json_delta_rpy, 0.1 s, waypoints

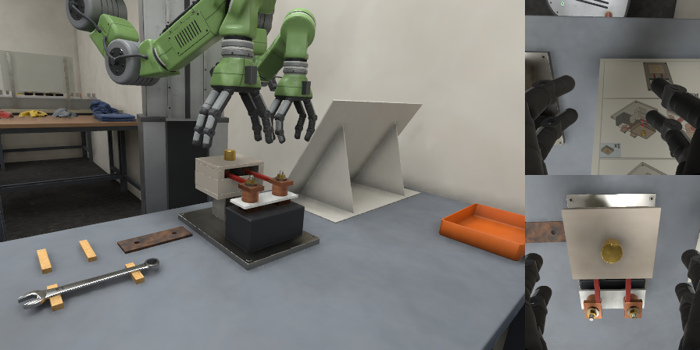R 362 -16 182, 0 0 -100, -22 98 0, 126, tips 19 -74 147, 18 74 147, -18 74 147, -18 -73 147. L 258 179 169, 0 0 -100, -20 98 0, 71, tips 18 44 147, 18 -43 146, -18 -44 147, -18 44 146. Base. Camera 948 -262 271, -86 45 -25, 46 89 5

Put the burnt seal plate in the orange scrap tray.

{"right": {"position": {"x": -0.5, "y": 0.2, "z": -0.8}, "thumb": {"thumb_x": 0.3, "thumb_y": -0.6, "thumb_z": -0.3}, "index": {"index_x": 0.0, "index_y": 0.5, "index_z": -0.2}, "middle": {"middle_x": 0.0, "middle_y": 0.5, "middle_z": -0.2}, "ring": {"ring_x": 0.0, "ring_y": -0.5, "ring_z": -0.2}}, "left": {"position": {"x": 0.7, "y": 0.0, "z": -0.1}, "rotation": {"roll": 0.0, "pitch": -0.1, "yaw": 0.4}, "thumb": {"thumb_x": 0.0, "thumb_y": 0.2, "thumb_z": 0.0}, "index": {"index_x": 0.0, "index_y": -0.3, "index_z": 0.0}, "middle": {"middle_x": 0.0, "middle_y": 0.2, "middle_z": 0.0}, "ring": {"ring_x": 0.0, "ring_y": 1.2, "ring_z": 0.0}}, "base": {"forward": -0.1, "left": -0.1, "turn_left": -0.1}}
